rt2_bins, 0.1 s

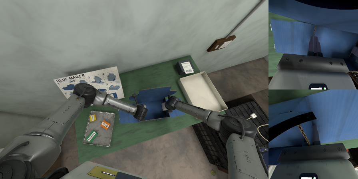R 440 -199 19, 0 0 -100, 36 -93 0, 2. L 384 24 83, 37 14 -92, 36 -93 0, 0. Base. Head 13 69. Camera 215 13 883, 35 8 -93, 23 -97 0

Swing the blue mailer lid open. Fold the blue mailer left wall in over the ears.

0 128 128 128 128 128 128 255 124 133 128 127 131 128 255 128 128 128 128 128
